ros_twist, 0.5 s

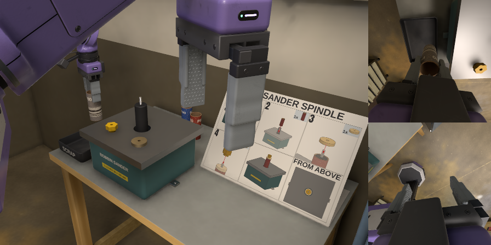R 405 -424 477, 0 0 -100, 0 -100 0, 94. L 368 344 208, 1 -1 -100, 23 -97 1, 41. Base. Camera 254 -694 624, 35 82 -46, 92 -39 1

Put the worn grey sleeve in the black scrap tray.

right_twist: {linear: {x: 0.000, y: 0.000, z: 0.000}, angular: {x: 0.00, y: 0.00, z: 0.00}}
right_gripper: {position: 0.094}
left_twist: {linear: {x: -0.026, y: 0.043, z: -0.182}, angular: {x: 0.00, y: 0.00, z: 0.00}}
left_gripper: {position: 0.038}
cmd_vel: {linear: {x: 0.000, y: 0.000}, angular: {z: 0.000}}
